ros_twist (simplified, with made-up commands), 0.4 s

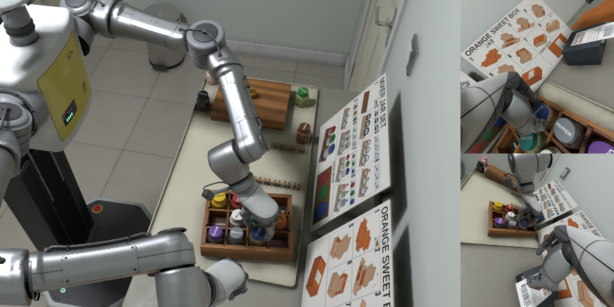R 614 -443 194, -1 0 -100, 57 82 -1, 32, tips 13 17 134, 16 84 135, 7 47 80, -11 44 72. L 673 -220 85, 3 -2 -100, -90 44 -4, 19, tips 14 -23 134, 16 -69 136, 7 -49 68, -11 -47 60. Base. Camera 694 -827 1099, -11 64 -76, 99 16 0

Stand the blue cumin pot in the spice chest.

right_twist: {linear: {x: 0.000, y: 0.000, z: 0.000}, angular: {x: 0.00, y: 0.00, z: 0.00}}
right_gripper: {position: 0.031}
right_thumb: {thumb_x: 0.000, thumb_y: 0.000, thumb_z: 0.000}
right_index: {index_x: 0.000, index_y: 0.000, index_z: 0.000}
right_middle: {middle_x: 0.000, middle_y: 0.000, middle_z: 0.000}
right_ring: {ring_x: 0.000, ring_y: 0.000, ring_z: 0.000}
left_twist: {linear: {x: 0.000, y: -0.001, z: -0.019}, angular: {x: 0.00, y: 0.00, z: 0.00}}
left_gripper: {position: 0.004}
left_thumb: {thumb_x: 0.000, thumb_y: 0.000, thumb_z: 0.000}
left_index: {index_x: 0.000, index_y: 0.000, index_z: 0.000}
left_middle: {middle_x: 0.000, middle_y: 0.000, middle_z: 0.000}
left_ring: {ring_x: 0.000, ring_y: 0.000, ring_z: 0.000}
cmd_vel: {linear: {x: 0.000, y: 0.000}, angular: {z: 0.000}}
